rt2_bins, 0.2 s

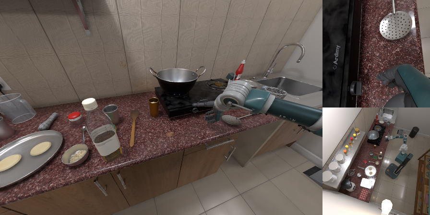R 602 -193 959, 57 61 -55, 16 -74 -65, 96, tips 15 -12 123, 21 105 125, 4 106 126, -13 104 122, -28 101 104. Base. Head 2 35. Camera 141 -1 1295, 82 3 -58, 4 -100 0

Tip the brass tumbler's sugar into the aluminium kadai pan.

0 128 131 131 126 126 128 0 128 128 128 128 128 128 128 128 128 128 128 128 127 129 128 128 128 128 128 128
